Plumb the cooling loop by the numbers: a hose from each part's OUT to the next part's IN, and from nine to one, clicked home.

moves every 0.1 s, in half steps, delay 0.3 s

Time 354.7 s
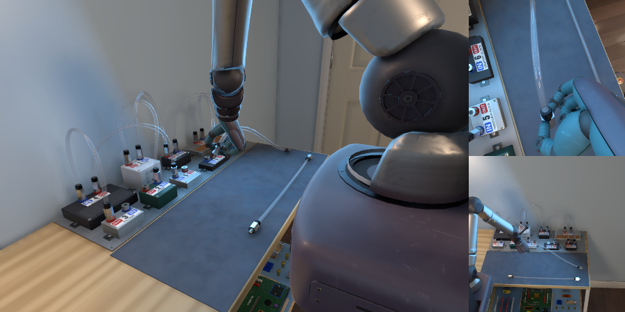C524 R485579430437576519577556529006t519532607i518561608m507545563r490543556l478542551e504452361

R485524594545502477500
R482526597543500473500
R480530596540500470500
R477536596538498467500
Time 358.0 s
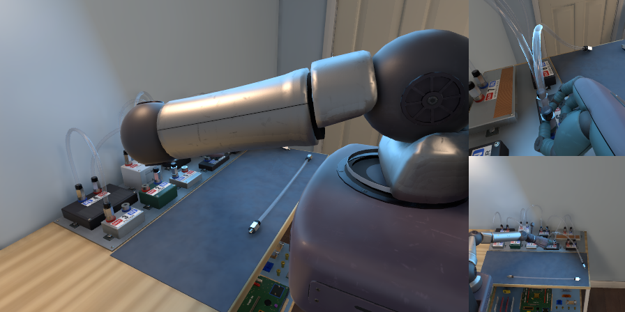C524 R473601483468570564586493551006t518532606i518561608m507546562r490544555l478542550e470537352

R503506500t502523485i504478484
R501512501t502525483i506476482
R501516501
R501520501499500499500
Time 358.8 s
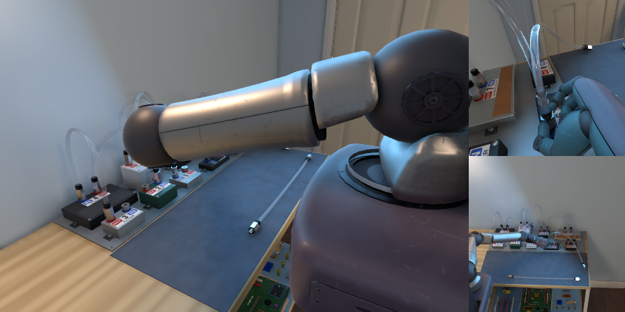C524 R473603483468570564586493551006t520532607i518561608m507546562r490544556l478541551e470538352

hold
hold
R501504499t500523486i505478485
R501498499t499511494i502489495
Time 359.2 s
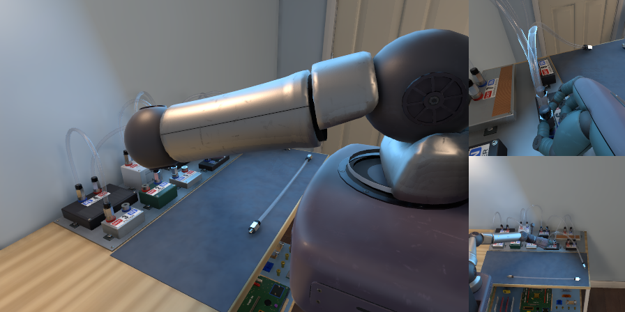C524 R473603483468570564586492551006t520532607i518561607m507546562r490544556l478541551e471539352

Rt500499500i500500501
R501494499499500501500t500497500i500502500
R500482500492504500500t500495500i499505500
R501464501480508499500t499494501i499506499m500499504r500499502l500499501
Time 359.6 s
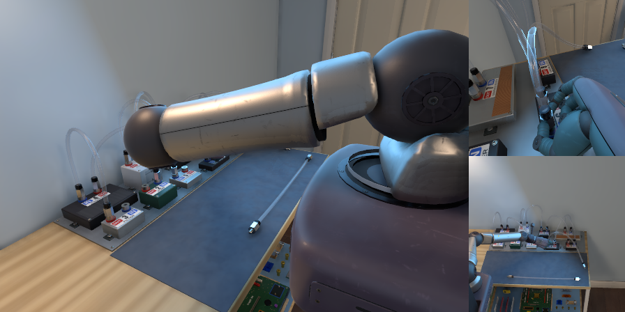C524 R473603483468570564586493551006t520532607i518561608m507546562r490544556l478541551e470538352

R500452503473512498500t498497500m500498507r500498506l501498505
R501450504472512499500i500502500m500498507r500498504l501499504e506410544
R500464503480508499500t498501499m500499507r500498506l500500504e508436534
Rm500500505r500499505l501499504e505468520
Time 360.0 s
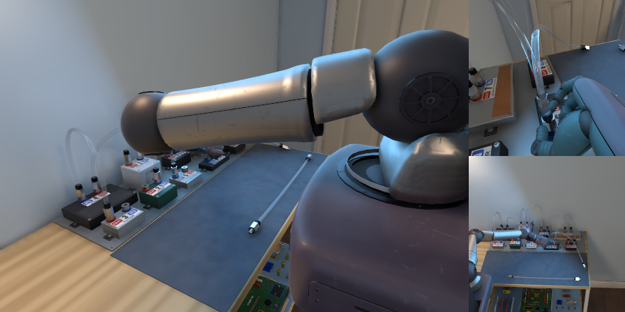C524 R473600483470574560587496549014t520526607i517566607m507545564r490543557l478541551e470533354

Rr500499505l501499504
Rm500500502r500500502
Rr500500501
Rt500505500i500495500l500500501
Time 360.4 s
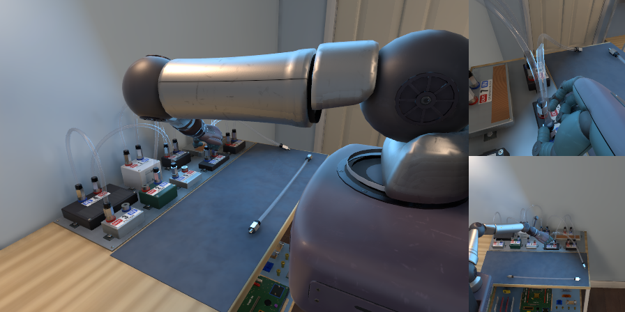C524 R473594483473581553589500545014t518527606i517567608m507543573r490540564l478539557e471521360

R503498497
R504498496499500499500i500495500
Ri501495500
Rt500501500i501495500
Rt500502500i501495500
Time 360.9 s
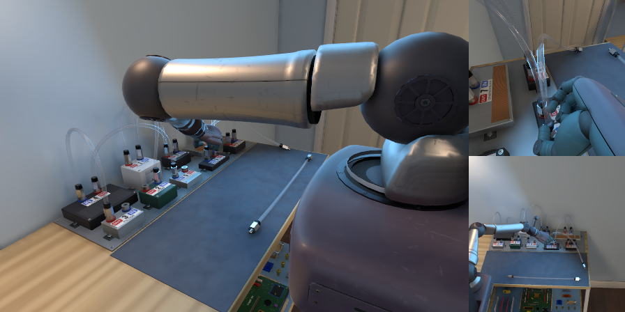C524 R473594483473581553589500545008t517530606i518564608m507543574r490540566l479539559e471521360

Rt500503500i500495500
R501502499t500503500i500495500
R500504497t500504500i500495500
R499510496t500502499i500499499
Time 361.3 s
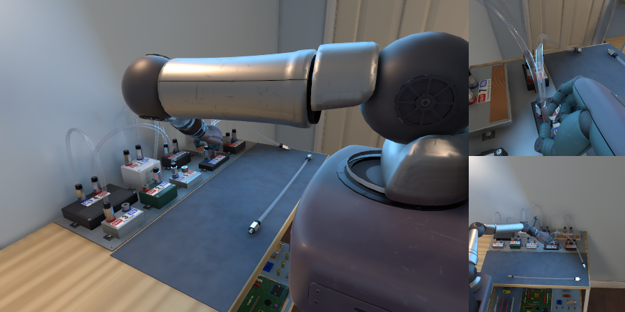C524 R474594483474581552589500545003t518533606i519558608m507543574r490540566l479539560e471521360

R497516497t501510495i502490494m500500499r500500499l500500499
R499522499t502520488i504481487m500500497r500500497l501500497
R501524499t504526482i506475481
R501528499t503524484i506476483m500500497r500500497l501501497
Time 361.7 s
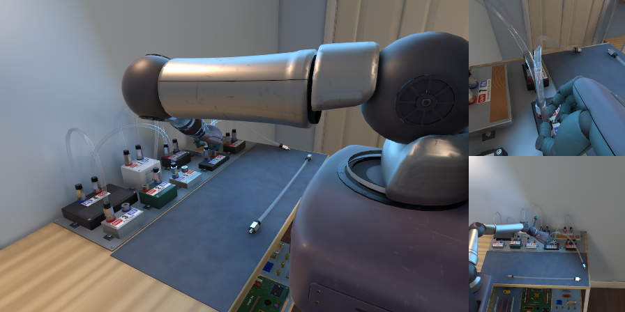C524 R473594482474581552589500545001t517534607i518557609m507543574r490540566l479539560e470521359

R501530499m500500497r500500497l501500497
R501534499i505477484m500500497
R501538499i505477485m500500497r500500497l500500498
Rt502523486m500500497r500500497l500500498
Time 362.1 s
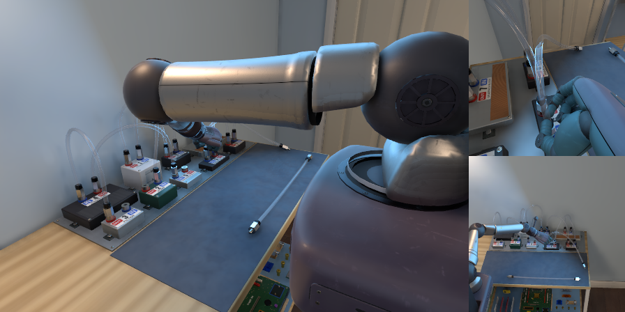C524 R473596483474581553589500545000t519536604i519555606m507543571r490540563l479539556e471522360

R500534497t502523487m500500497
Rm500500497r500501498l500501498
Rm500500497
Rm500501498
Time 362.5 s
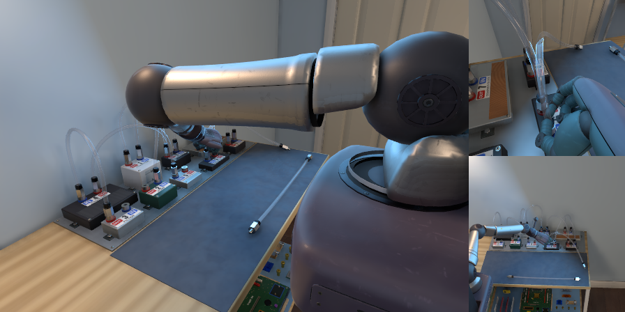C524 R473598483474581553589499545000t519537603i519556605m507543567r491540559l479539554e471524360

R500526497r499501499l500501499
R500520497m500501499
R500514497r499501499
R502506496r500501499l500501500
R502500496
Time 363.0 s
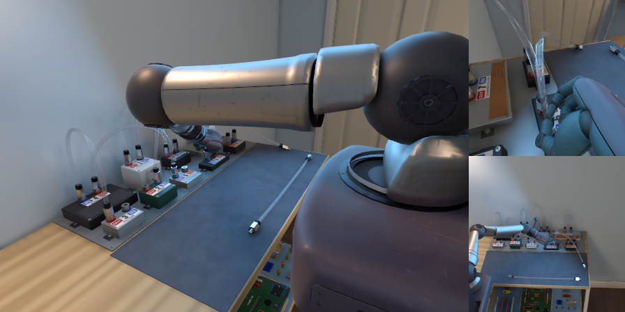C524 R473597483474581553589499545000t519537603i519556605m507544563r490541557l479541551e471524360

R502494496r500501499
R502492496t503523485
R500492497i505476483
Rt503524484
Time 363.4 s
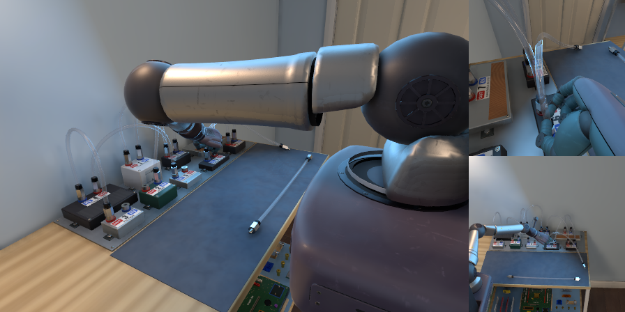C524 R473597482474581552589500545000t518536604i519556606m507545563r490542556l478542551e471523360

hold
Rt503525483
Ri506475481
hold
Rt502517489i504483488m500500503r500499502l500499501
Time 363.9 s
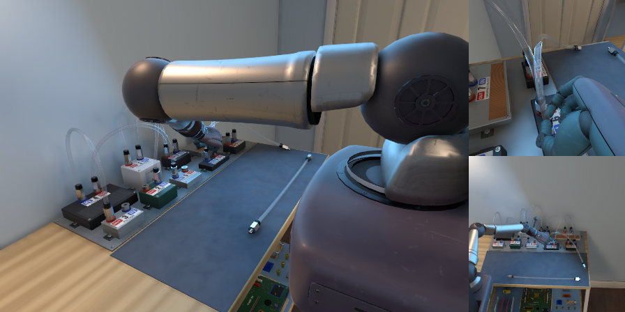C524 R473596482474581552589500545000t518537605i519556608m507545563r490543556l478542551e470522359

R501498499t500502497i501499496m500499506r500498506l501499502
Rt499490501i499511500m499499510l501498507
Rt499488501i498513500l500498505
Rt499488502i498512501m500500506r500500502l500499503
Rt500495500i499505500m500500502r500500502l500500502
Rt500499500m500500501r500500502
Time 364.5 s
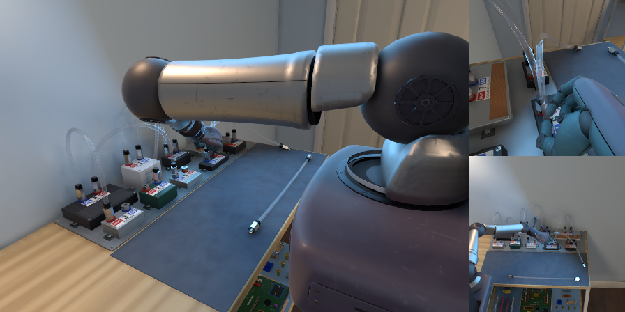C524 R473596482474581552589500545002t518535605i519559607m507544569r490541561l479540554e470521359

Rt500501500i500499500r500500502
Rt500501500i500499500r500500502l500500501
Rr500500502
hold
R503498497l501500501
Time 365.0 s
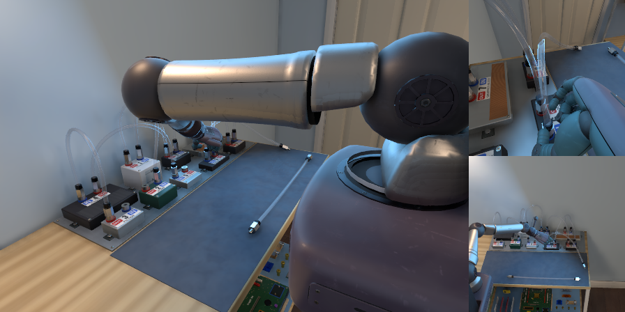C524 R473596482474581552589500545017t517525607i517569608m506543574r490541565l478540559e470521359

R509490483
R519480468500498500500
R536470463495492494500
R550470466489482486500
R563478479482476478500
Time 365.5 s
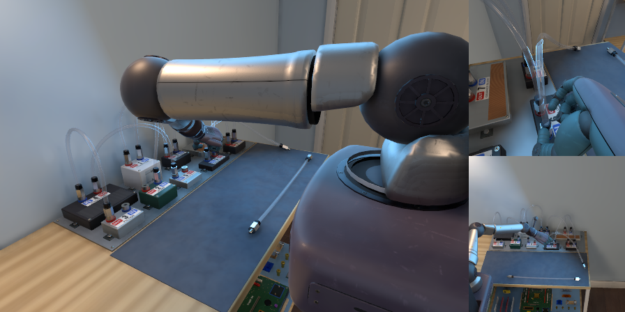C524 R474595481474581552589500545016t517525606i517569608m506543574r490541566l479539560e470521359

R567490492479470475500
R565498502479470475500
R563502506478468474500
R559502507480468473500
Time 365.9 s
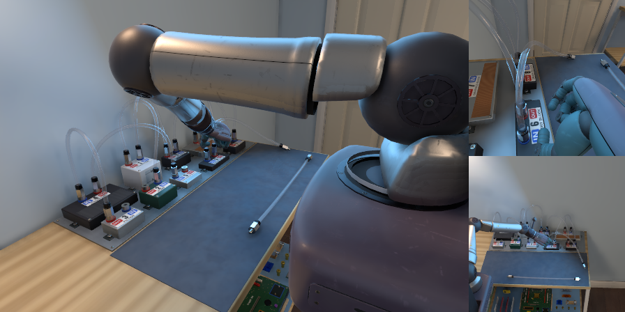C524 R482591475476587544584496554016t517525606i517569608m506543574r490541566l479539560e469510356

R558502509480470473500
R556502507480470473500
R556502507478470474500
R556500504478470474500
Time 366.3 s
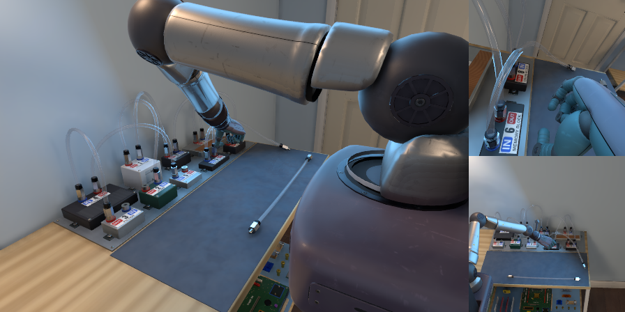C524 R493592476484594529571491569016t517525606i517569608m506543574r490541566l479539560e475500364

R555500503478470474500
R554498499478470474500
R554496499478470474500
R554494499478470474500
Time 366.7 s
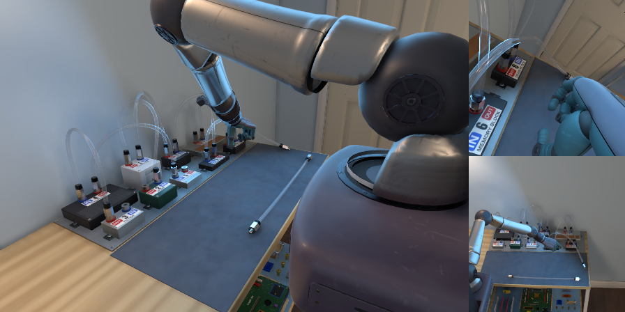C524 R503592477495599514556491582016t517525606i517569608m506543574r490541566l479539560e482493373

R555492497480470473500
R555492497480470473500
R557492496478470474500
R558496495478470474500
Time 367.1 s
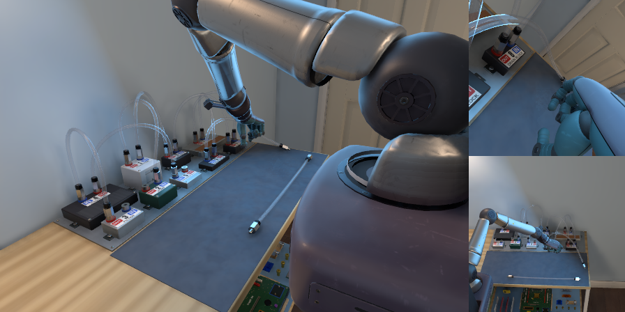C524 R512592476510600502540495592016t517525606i517569608m506543574r490541566l479539560e489488379

R561496495478470474500
R564502495478470474500
R561506495478472474500
R545506496485480481500
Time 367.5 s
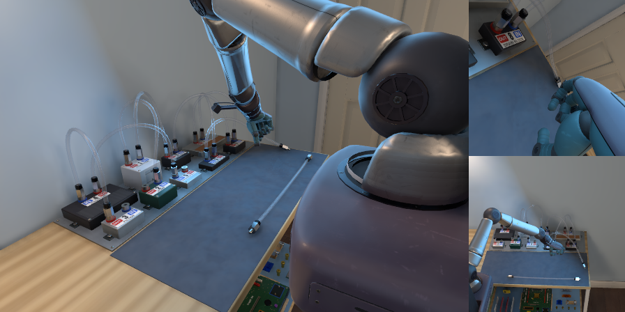C524 R522591475526596492522502597016t517525606i517569608m506543574r490541566l479539560e495484383

hold
hold
hold
hold
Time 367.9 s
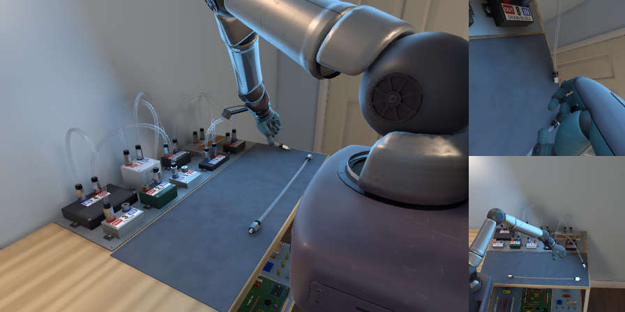C524 R532592475540591486508511599016t517525606i517569608m506543574r490541566l479539560e501483387

hold
hold
R500500497
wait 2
B500496500
B500484500
B500468500
B500453500
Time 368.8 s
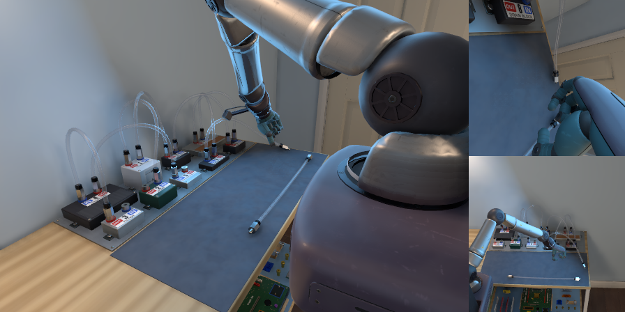C524 R532592474541590487508511599016t517525606i517569608m506543574r490541566l479539560e501483388

R507502504 B500445500
B499443500
B499449500
B500461500
